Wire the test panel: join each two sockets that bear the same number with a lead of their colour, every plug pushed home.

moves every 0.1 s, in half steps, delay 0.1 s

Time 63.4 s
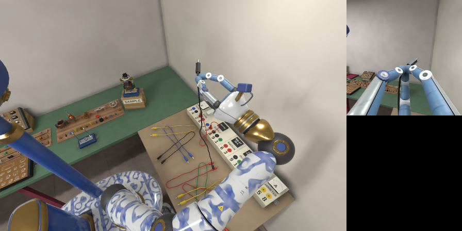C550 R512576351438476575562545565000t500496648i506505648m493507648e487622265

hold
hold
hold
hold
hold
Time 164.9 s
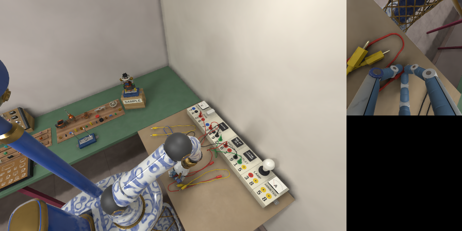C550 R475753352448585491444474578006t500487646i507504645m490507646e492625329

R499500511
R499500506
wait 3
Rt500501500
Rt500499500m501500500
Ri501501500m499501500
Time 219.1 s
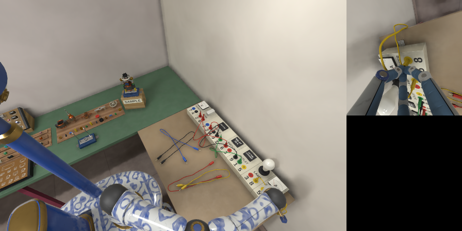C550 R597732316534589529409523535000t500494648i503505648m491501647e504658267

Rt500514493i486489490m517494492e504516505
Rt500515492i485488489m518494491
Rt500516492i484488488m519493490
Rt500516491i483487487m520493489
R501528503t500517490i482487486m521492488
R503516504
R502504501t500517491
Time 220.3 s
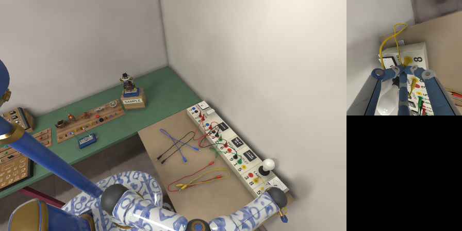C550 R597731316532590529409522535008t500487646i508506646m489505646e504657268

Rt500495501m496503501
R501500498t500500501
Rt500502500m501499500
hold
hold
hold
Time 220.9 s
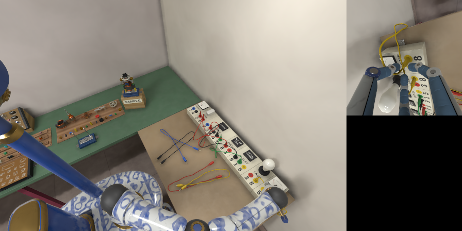C550 R597730315532590529409522535021t500482646i516510647m484509647e503656267

R499500502e501486507
Re500464521
R499500502e500454532
R501498503500498500500e499454538
Re501460539
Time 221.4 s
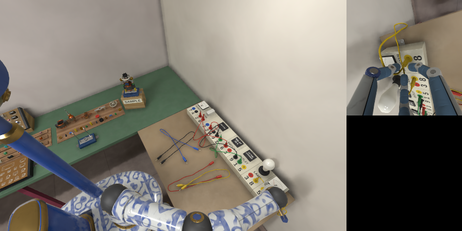C550 R597730316532590529409522534021t500482646i516510647m484509646e504650271

Re500464541
R499500502e503470545
Re501474544
Re501478544
R498500503e500480546
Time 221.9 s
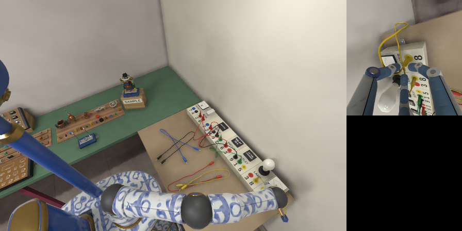C550 R597730315532590529409522534020t500482646i516510647m484509646e504641283

R500498504e500484546
R501498503501500498500e501490535
Re500496516
hold
hold
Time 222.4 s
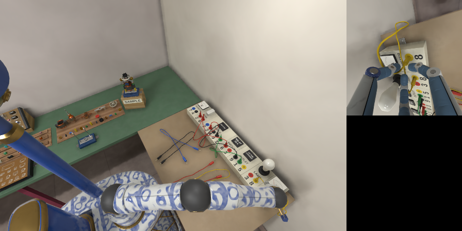C550 R597730316533590529409522534020t500482646i516510647m484509646e504637292

hold
R487472499e488474489
R468444500499500502500e472448480
R441438511493500508500e462434490
R419446526487500516500e458428513
R408462538479500525500
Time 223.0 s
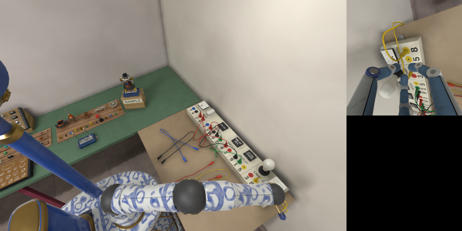C550 R590721316531591527408521534020t500482646i516510647m484509646e498627290

R402476544475502532500
R403488547472502535500
R407496544470500538500
R410502544469500540500
R410506546467502539500
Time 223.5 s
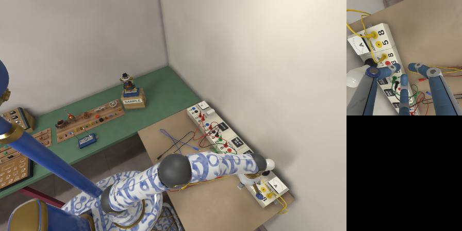C550 R564715327505600505405503532021t500482646i516510647m484509646e491615305

R412508547467502539500
R411512545467500539500
R411518545467500539500
R410524544467502539500
R409532541470502538500
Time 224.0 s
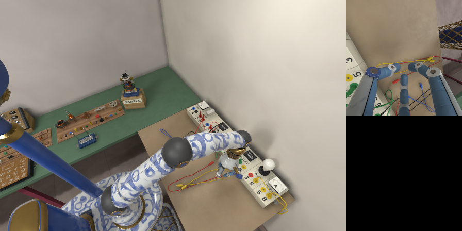C550 R538717339471593476409481536021t500482646i516510647m484509646e492622322

R408538538471502536500
R412550531474500531500
R416560524478500527500
R429564513485502519500
R451560502493502508500
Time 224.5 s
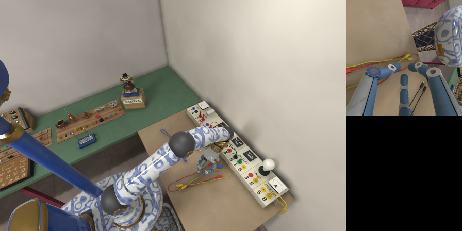C550 R513729347445570455418464544021t500482646i516510647m484509646e495637337

R468550496
R482536495
R491520495
R497508498
R498502499
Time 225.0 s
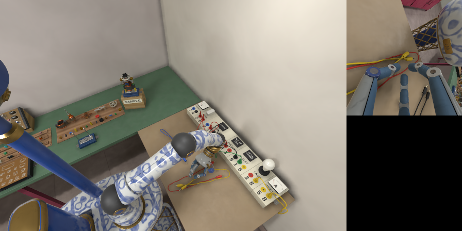C550 R504741347442567453419463546021t500482646i516510647m484509646e496642339

hold
hold
R517510503500508500500
R529522505500518500500
R532532504500522500500
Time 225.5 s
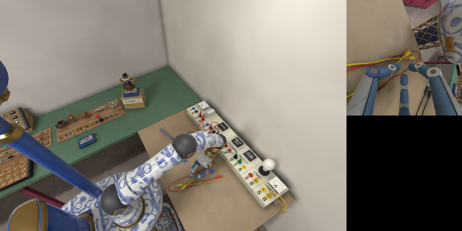C550 R506743347440567456421463549021t500482646i516510647m484509646e497644339

R526540503500524500500
R515538502500516500500
R509532500
R503522499
R500514500t500502500i498498500m502499500
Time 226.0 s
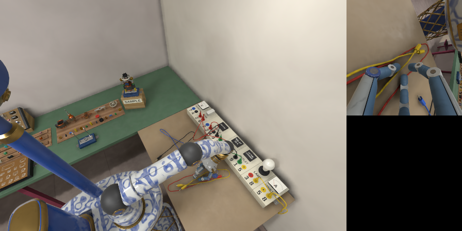C550 R511753348435567464429463560021t500482646i516510647m484509646e502657337

R500508500t500504500i496497500m504498500
Rt500504500i496497500m504498500
R498504499t500503501i495497500m504497500
R498506499t500503501i495497500m504497500
Rt500503501i495497500m504497500
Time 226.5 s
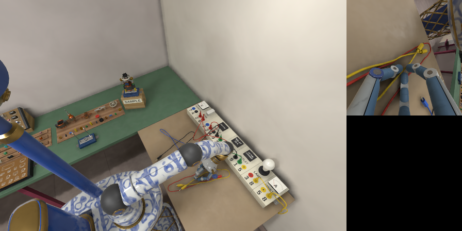C550 R511754348435567464429463560008t500489646i511506647m489507647e502658337

Rt500503501i495497500m504497500
Rt500504501i495497500m504497500
Rt500504500i494497499m505496499
Ri493496499m506496499
Ri494497496m505496497
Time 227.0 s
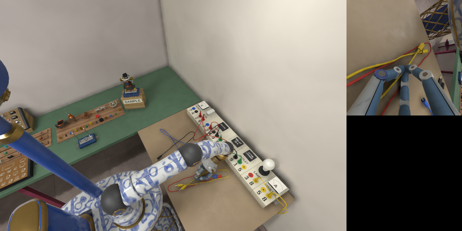C550 R511754348435567464429463560000t500493647i506504649m492506648e502658337

R498500499t500507497i490494494m509493495
R500488496500494500500t500509496i488493492m511492493
R504472493500486500500
R508468486500476500500t500507497i492495495m509494495
R514476478500464500500t500505498i493496496m507495496
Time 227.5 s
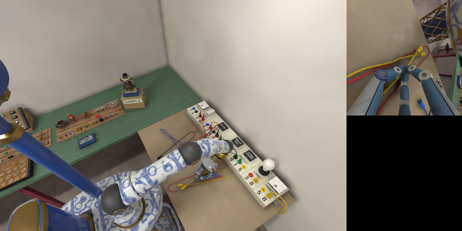C550 R512750347438567459424463554000t500493647i505503648m493506648e501656337

R519488474500460500500
R520496472500460500500e487488520
R517510473500470500500
R515520476500482500500t500506497i493495496m507494495
R509524484t500505497m507494496
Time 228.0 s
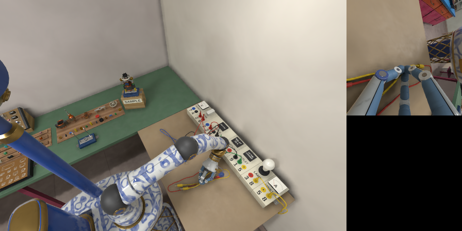C550 R517750339454567442411462528000t500493648i505503648m493506648e498652341

R504520493
R501512498
R500506500i494496496m507495496
R500502500t500502498i498498497m503497497
Rt500494499i506503499m497501498
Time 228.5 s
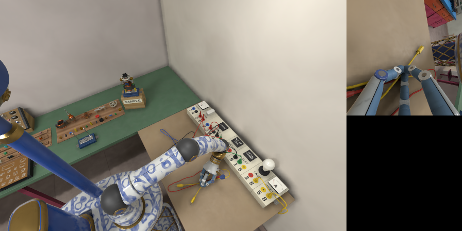C550 R518754337455567441411462526000t500493647i505503648m493505648e499655341

Rt500490499i510506499m492504498
Rt500490500i511506500m492504499
Ri507504500
Rm497501501
R500500500500498500500t500497501
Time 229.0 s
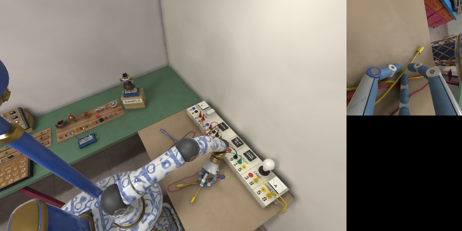C550 R518753338455567441411462526018t500483646i515509646m485509646e499655341

Rt500497501
Rt500497501m498500500
Rt500496501m498501500
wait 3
R501496498t500497502m499500501
R499478497
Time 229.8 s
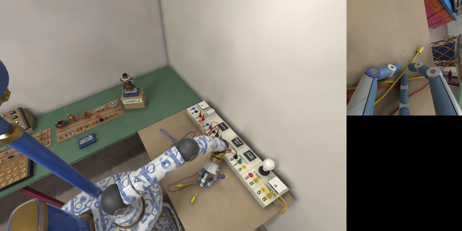C550 R518753338455567441411462525021t500482646i516509646m484509646e499655341

R496460495
R491454488t500502499m501500499
R487460482
R487470482m501500500
R489482487
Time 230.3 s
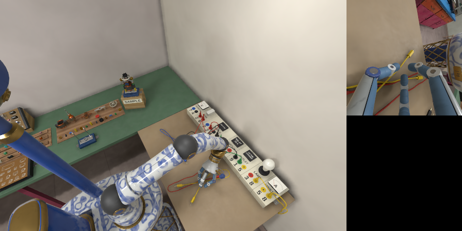C550 R516744334455567441411463525021t500481647i516509646m484509646e497645339

R493490492
R496496495
hold
hold
R487512486500498500500
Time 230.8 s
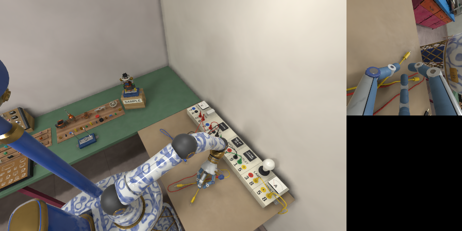C550 R515742333455567441411462525021t500481647i516509646m484509647e497641337

R473524474498494499500
R469530469498492499500
R472536473500494500500
R479536479500496500500
R489532487
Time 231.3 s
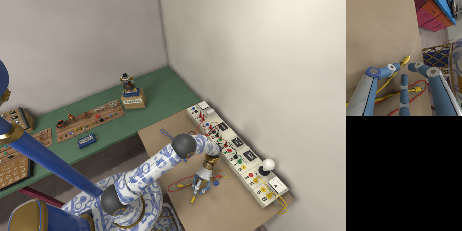C550 R508749326458566438410463521021t500481647i516509646m484509647e496641337

R494522494
R497514496t500503500i498499500m503498500
R498510499t500505500i496498500m505497500
hold
R498506499t500502501i496498500m504497500
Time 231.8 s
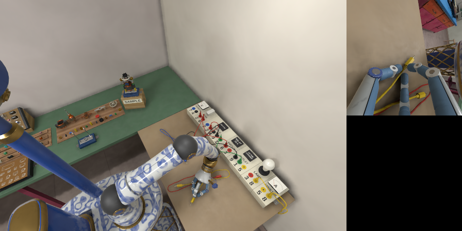C550 R507754325459566438409463521012t500487645i514508646m488508647e498644338

R498506499t500502501i496498500m504496500
R498506499t500502501i496498500m504496500
Rt500502501i496497500m504496500
Rt500502501i496497500m505496499
Rt500503501i496497500m505495499
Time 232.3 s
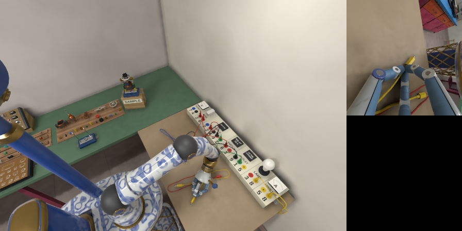C550 R507754325459566438409463520001t500492646i508505647m493506648e498644338

Rt500504501i495497500m501498499
Rt500499500i494497499
Ri493496498
R497498498t500503498i494496496m506493496
R497488496t500508497i490494493m511491494
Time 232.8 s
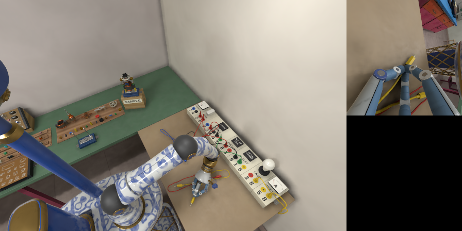C550 R507754325459566438409463520001t500492646i506503649m493506648e498644338

R497474494
R495460493t500507498i493496496m509493495
R493458492t500505498i495497497m507494496
R495462493
R497472494
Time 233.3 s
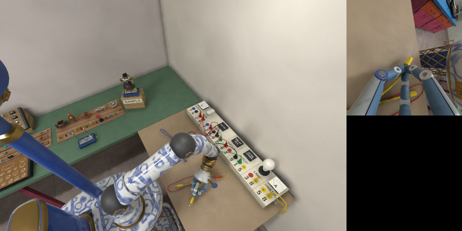C550 R506746323459567438409463520000t500493647i506504648m493506649e495637336

R497484496
hold
hold
hold
R503474499503502495500
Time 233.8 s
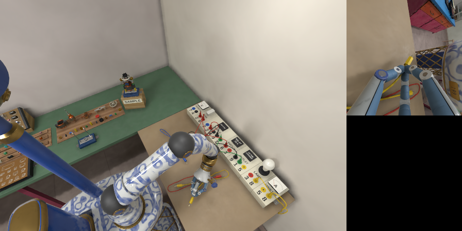C550 R505743322459567438409463520000t500493647i506504648m493506649e494634335

R507446499509504489500
R516428495513508480500
R532422492520510472500e449412460
R544426490524512465500
R554432489526514462500
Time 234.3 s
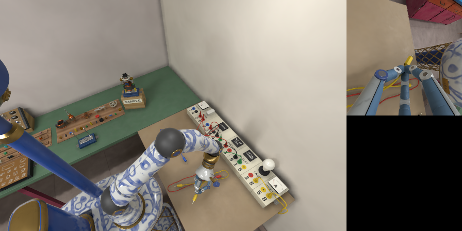C550 R511727322469581450405477522000t500493647i506504648m493506649e486617328

R561440488527516460500
R566450488530514459500
R566458488530514459500
R566464488528516458500
R569468488529516456500t500506497i493495496m508493495
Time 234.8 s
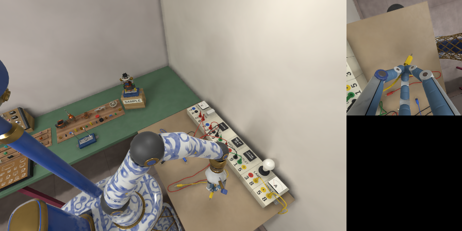C550 R529713319499597477406507534000t500493647i506504648m493506649e472601314

R570470489530514457500i492495495m509493494
R568474489530514457500t500507497i491494495m510492494
R569478490529514456500t500508496i490494494m511492493
R574482491529514456500m512491493
R576486494530514459500
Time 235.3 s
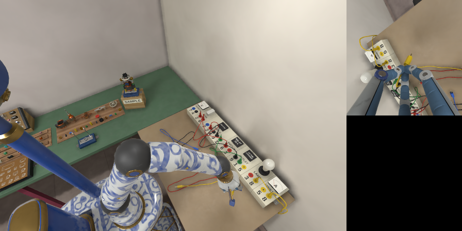C550 R550705317537593502420531552000t500493647i505504648m493506648e465596305

R579490498530514459500
R582494504528516458500
R586506518528514458500
R584522530526512462500
R563558526520510472500
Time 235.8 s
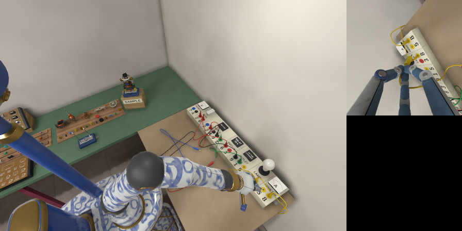C550 R574704319570570516443541572000t500493647i505504648m494506649e473600297

R540588522512506482500t500509496e583572491
R528590516508502490500e573572492
R525576509e556562499
R526548510i489493493e537544504
R529522509m512491492e522528505
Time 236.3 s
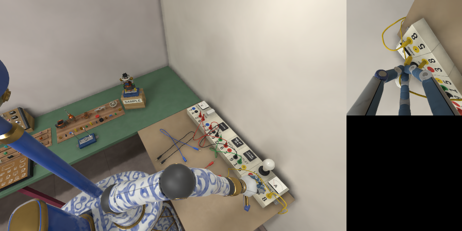C550 R586723324578560519451540577000t500493647i505504648m494506649e493619296

R519506506e511514504
R509502505t500507496i492495495m509493494e505506503
Rt500505497i494496496m507494495
R500500500
hold
